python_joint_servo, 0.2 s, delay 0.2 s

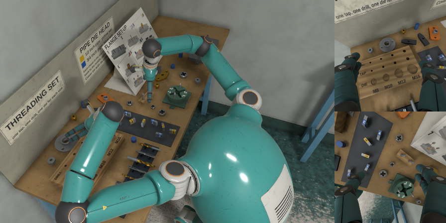R joints 135 48 -61 97 102 -109 124, 482 -37 163, 17 -2 -99, 74 -66 14, 113, tips 0 -66 146, 12 64 147, -12 64 147. L joints 116 101 -41 133 89 -96 148, 470 298 199, 66 11 -75, 1 -99 -14, 126, tips 0 75 145, 12 -74 147, -12 -74 147. Torso joints 331. Base. Camera -174 567 980, 45 -50 -74, -74 -67 0
right.servo_j([2.349, 0.840, -1.064, 1.699, 1.774, -1.902, 2.157])
right.gripper.move(0.113)
right.move_thumb(0.000, -0.066, 0.146)
right.move_index(0.012, 0.064, 0.147)
right.move_middle(-0.012, 0.064, 0.147)
left.servo_j([2.021, 1.770, -0.721, 2.325, 1.552, -1.676, 2.589])
left.gripper.move(0.126)
left.move_thumb(0.000, 0.075, 0.145)
left.move_index(0.012, -0.074, 0.147)
left.move_middle(-0.012, -0.074, 0.147)
torso.move(0.331)
base.move(0.000, 0.000, 0.000)

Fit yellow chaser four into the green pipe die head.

right.servo_j([2.366, 0.647, -1.214, 1.471, 1.848, -1.771, 2.120])
right.gripper.move(0.087)
right.move_thumb(0.000, -0.055, 0.146)
right.move_index(0.012, 0.047, 0.147)
right.move_middle(-0.012, 0.047, 0.147)
left.servo_j([2.019, 1.770, -0.722, 2.327, 1.551, -1.673, 2.591])
torso.move(0.332)
